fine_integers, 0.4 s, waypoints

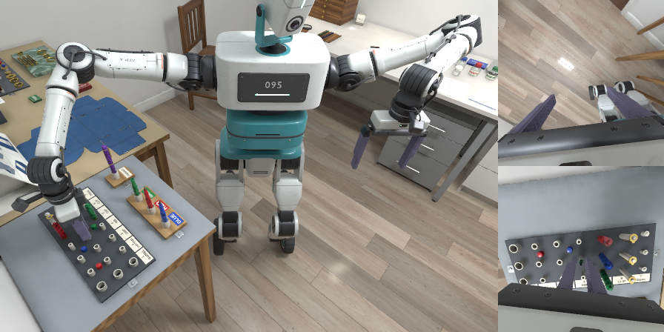R 409 -553 47, 1 0 -100, -87 -50 -1, 22. L 327 295 242, 0 0 -100, 0 -100 0, 128. Base. Camera 919 -120 831, -70 6 -71, 4 100 4
40926,-55315,4659,-27191,15665,-95,2214,32741,29478,24163,31416,28,9,12800,0,0,0

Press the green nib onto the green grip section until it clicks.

40932,-55318,4960,-27198,15734,-3,14,32787,29456,24199,31415,28,11,12800,-23,-7,0
